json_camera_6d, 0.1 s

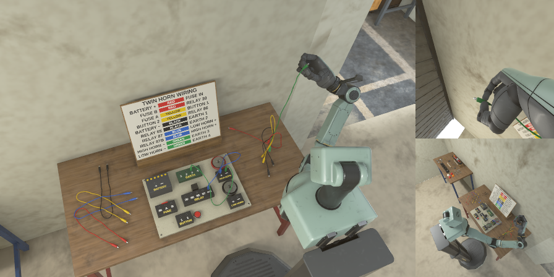R 357 -266 1273, -80 16 -58, -38 -88 29, 0, tips 23 43 129, 26 65 131, 8 54 76, -14 51 68. Base. Camera 1574, 3 -56 -83
{"arm": {"position": [0.357, -0.266, 1.273], "rotation": [0.457, -0.457, -0.763, -0.383, -0.876, 0.294], "gripper": 0.000, "thumb": [0.023, 0.043, 0.129], "index": [0.026, 0.065, 0.131], "middle": [0.008, 0.054, 0.076], "ring": [-0.014, 0.051, 0.068]}, "base": [0.000, 0.000, 0.000]}

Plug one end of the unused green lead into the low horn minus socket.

{"arm": {"position": [0.360, -0.287, 1.237], "rotation": [0.457, -0.469, -0.756, -0.376, -0.872, 0.313], "gripper": 0.000, "thumb": [0.024, 0.052, 0.124], "index": [0.027, 0.056, 0.126], "middle": [0.008, 0.054, 0.077], "ring": [-0.014, 0.051, 0.068]}, "base": [0.000, 0.000, 0.000]}
